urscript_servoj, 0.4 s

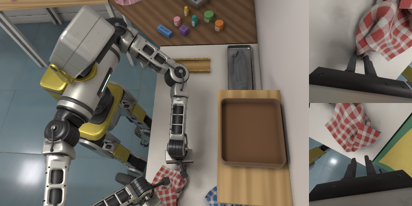R joints 93 69 -120 122 75 -67 -4, 335 -290 87, 0 -1 -100, 86 -51 0, 25. L joints 62 -7 -94 67 65 -79 7, 391 -102 12, 0 0 -100, -94 -34 0, 22. Torso joints 445. Base. Camera 592 -376 1222, -30 38 -88, 92 34 -17
servoj([1.6245, 1.2096, -2.0980, 2.1325, 1.3175, -1.1670, -0.0638]) # right
rq_move(196) # right
servoj([1.0893, -0.1151, -1.6343, 1.1687, 1.1277, -1.3858, 0.1184]) # left
rq_move(204) # left
set_torso([0.445])
set_base([0.000, 0.000, 0.0000])

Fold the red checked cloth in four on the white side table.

servoj([1.6248, 1.2095, -2.0977, 2.1321, 1.3185, -1.1674, -0.0645]) # right
servoj([1.0868, -0.1162, -1.6363, 1.1654, 1.1256, -1.3825, 0.1176]) # left
rq_move(221) # left
